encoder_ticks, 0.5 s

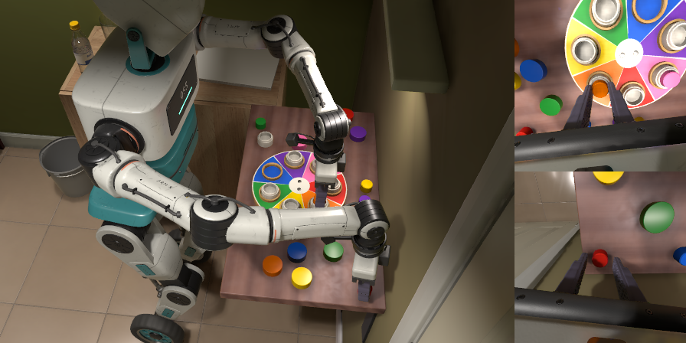R joints 100 27 -111 52 -76 76 -154, 649 -272 34, 13 -1 -99, 6 100 0, 49. L joints 104 -6 -107 58 112 -83 68, 510 -63 61, 0 0 -100, -12 99 0, 30. Torso joints 357. Base. Camera 527 -854 1094, -14 62 -77, 97 22 0
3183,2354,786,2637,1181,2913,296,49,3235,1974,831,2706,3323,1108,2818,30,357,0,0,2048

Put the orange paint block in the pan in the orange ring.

3178,2355,786,2637,1179,2907,297,24,3230,1975,829,2707,3319,1113,2819,42,357,0,0,2048
